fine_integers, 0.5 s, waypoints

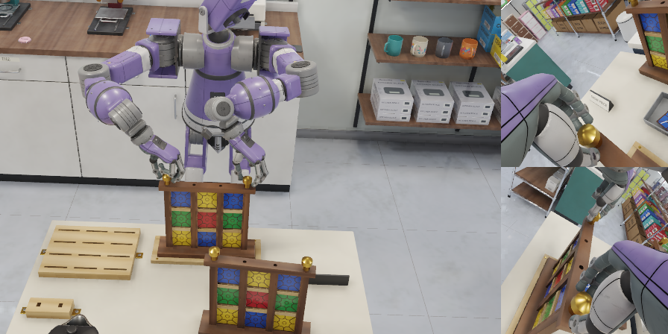R 559 -119 295, 0 0 -100, 17 99 0, 31, tips 15 24 124, 24 70 125, 6 69 125, -10 40 66. L 557 114 295, 0 0 -100, -40 -92 0, 31, tips 15 -24 124, 24 -70 125, 6 -70 125, -10 -40 66. Base. Camera 2001 85 1367, -81 2 -58, -1 100 5
55887,-11892,29538,-2693,-31268,-12,3065,1473,2391,12399,2419,6979,12494,647,6931,12507,-1024,4009,6571,55655,11363,29465,30719,-6453,70,3075,1456,-2408,12398,2410,-7005,12519,577,-6961,12503,-980,-4035,6600,0,0,0

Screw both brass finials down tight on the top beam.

55915,-11846,29521,-6236,-30808,-20,732,1623,3987,12011,2278,6319,12373,565,6085,12240,-1024,4109,6371,55750,11321,29506,29798,-9885,47,686,1659,-4290,11987,2244,-6008,12393,588,-6094,12266,-980,-4035,6300,18,8,0
